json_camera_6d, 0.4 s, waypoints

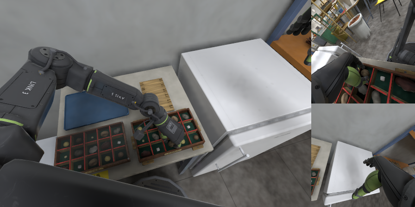R 345 -142 355, 0 56 83, 20 -81 55, 96, tips 15 -12 123, 21 106 124, 4 106 125, -13 107 122, -28 104 102. L 63 167 628, 0 56 83, -87 -41 28, 14, tips 15 -26 124, 15 -67 125, 6 -44 70, -10 -40 63, -21 -40 57. Base. Head 12 56. Camera 659, 0 -56 -83
{"right": {"position": [0.345, -0.142, 0.355], "rotation": [-0.979, -0.169, 0.112, 0.203, -0.813, 0.545], "gripper": 0.096, "thumb": [0.015, -0.012, 0.123], "index": [0.021, 0.106, 0.124], "middle": [0.004, 0.106, 0.125], "ring": [-0.013, 0.107, 0.122], "little": [-0.028, 0.104, 0.102]}, "left": {"position": [0.063, 0.167, 0.628], "rotation": [-0.492, 0.722, -0.487, -0.871, -0.406, 0.277], "gripper": 0.014, "thumb": [0.015, -0.026, 0.124], "index": [0.015, -0.067, 0.125], "middle": [0.006, -0.044, 0.070], "ring": [-0.010, -0.040, 0.063], "little": [-0.021, -0.040, 0.057]}, "base": [0.000, 0.000, 0.000], "head": [0.204, 0.980]}

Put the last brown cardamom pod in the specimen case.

{"right": {"position": [0.345, -0.142, 0.355], "rotation": [-0.979, -0.168, 0.114, 0.203, -0.813, 0.545], "gripper": 0.096, "thumb": [0.015, -0.012, 0.123], "index": [0.021, 0.106, 0.124], "middle": [0.004, 0.106, 0.125], "ring": [-0.013, 0.107, 0.122], "little": [-0.028, 0.104, 0.102]}, "left": {"position": [0.064, 0.149, 0.603], "rotation": [-0.491, 0.722, -0.487, -0.871, -0.406, 0.276], "gripper": 0.014, "thumb": [0.015, -0.026, 0.124], "index": [0.015, -0.067, 0.125], "middle": [0.006, -0.043, 0.073], "ring": [-0.010, -0.040, 0.065], "little": [-0.021, -0.040, 0.059]}, "base": [0.000, 0.000, 0.000], "head": [0.204, 0.980]}
